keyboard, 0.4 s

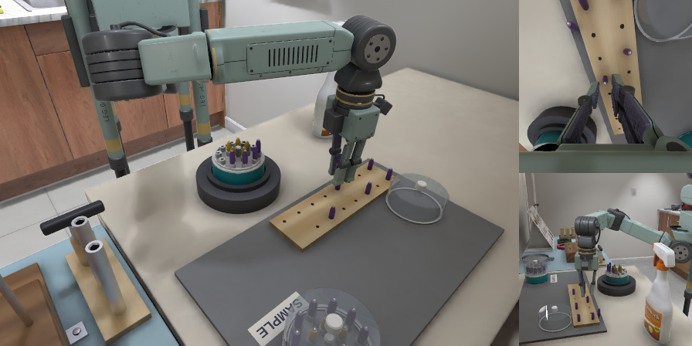R 168 387 535, 0 100 0, 43 0 -90, 20. Base. Camera 456, 1 60 80, 100 -2 0

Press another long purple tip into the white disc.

> a1 f17
